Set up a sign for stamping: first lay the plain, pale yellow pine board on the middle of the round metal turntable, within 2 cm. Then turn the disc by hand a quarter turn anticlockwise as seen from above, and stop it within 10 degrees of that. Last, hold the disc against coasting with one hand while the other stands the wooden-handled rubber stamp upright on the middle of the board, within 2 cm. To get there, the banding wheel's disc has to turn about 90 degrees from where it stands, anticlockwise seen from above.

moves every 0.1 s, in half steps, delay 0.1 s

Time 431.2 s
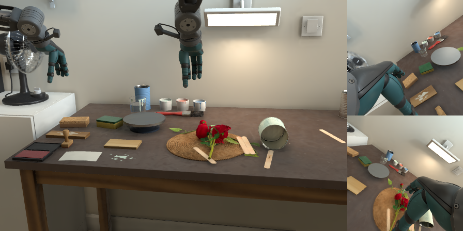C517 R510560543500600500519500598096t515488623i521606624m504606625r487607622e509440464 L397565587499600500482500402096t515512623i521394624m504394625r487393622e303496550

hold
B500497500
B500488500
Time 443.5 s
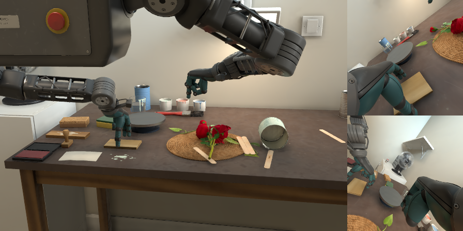C517 R513585594463589527428454552000t521544580i518547624m506543575r490540566e564533485 L452620572500600501481501402087t515504625i524403625m507402625r490460566e358554536

L500508500e501502498
Le502500501
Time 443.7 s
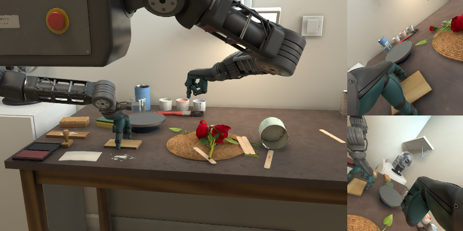C517 R513585594463589527428454552000t521544580i518547624m506543575r490540566e564533485 L453621572500600501481501402087t515504625i524403625m507402625r490460566e358555535

hold
hold
L499502502
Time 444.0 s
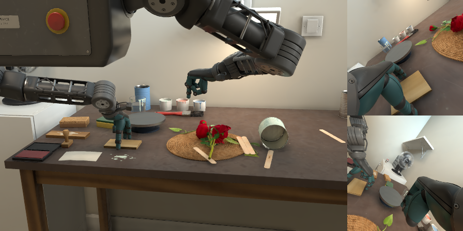C517 R513585594463589527428454552000t521544580i518547624m506543575r490540566e564533485 L453621572500600501481501402087t515504625i524403625m507402625r490460566e358555536

L500506500
L500508500
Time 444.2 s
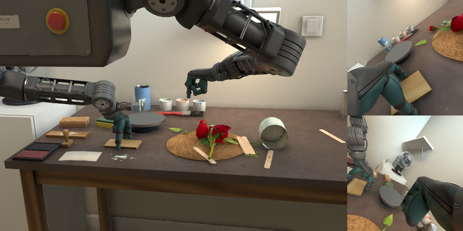C517 R513585594463589527428454552000t521544580i518547624m506543575r490540566e564533485 L452622573500600501481501402087t515504625i524403625m507402625r490460566e358555535

L500508500
L500508500500498500500
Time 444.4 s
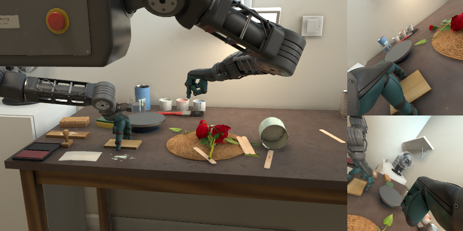C517 R513585594463589527428454552000t521544580i518547624m506543575r490540566e564533485 L453622572500600501481501402087t515504625i524403625m507402625r490460566e358555535

L500510500
L498510499
